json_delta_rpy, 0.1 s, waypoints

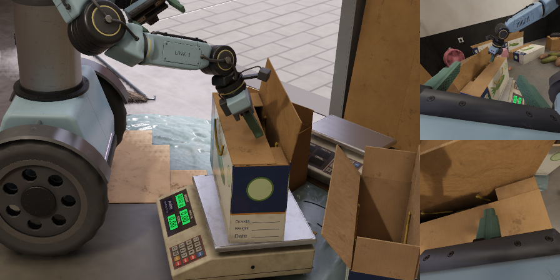R 532 -217 359, 50 1 -87, 3 -100 1, 0. L 289 132 518, 55 -83 -7, -77 -47 -43, 110. Camera 386 -1714 1109, 2 89 -46, 100 -1 3

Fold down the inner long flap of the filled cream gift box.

{"right": {"position": {"x": 14.5, "y": 1.0, "z": 41.7}}, "left": {"position": {"x": 0.1, "y": 0.3, "z": 0.0}}}
